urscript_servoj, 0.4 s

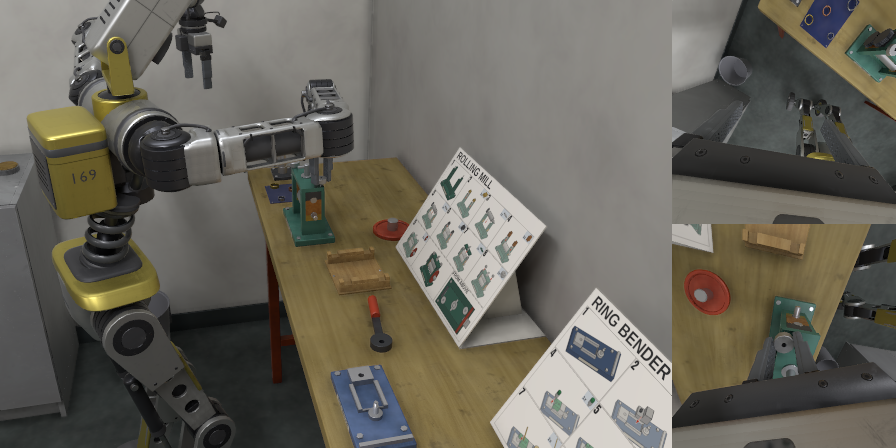R joints 93 15 -94 80 -87 87 152, 482 -25 166, 1 1 -100, -100 -6 -1, 26. L joints 126 74 -95 112 -69 113 -138, 339 342 342, 0 0 -100, 0 -100 0, 110. Torso joints 440. Base. Camera -307 -1277 815, 49 74 -46, 83 -55 1
servoj([1.6174, 0.2596, -1.6345, 1.4016, -1.5188, 1.5181, 2.6459]) # right
rq_move(195) # right
servoj([2.1964, 1.2974, -1.6569, 1.9588, -1.1991, 1.9774, -2.4087]) # left
rq_move(0) # left
set_torso([0.440])
set_base([0.000, 0.000, 0.0000])

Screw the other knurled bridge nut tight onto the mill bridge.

servoj([1.6156, 0.2609, -1.6376, 1.4018, -1.5164, 1.5137, 2.9326]) # right
rq_move(160) # right
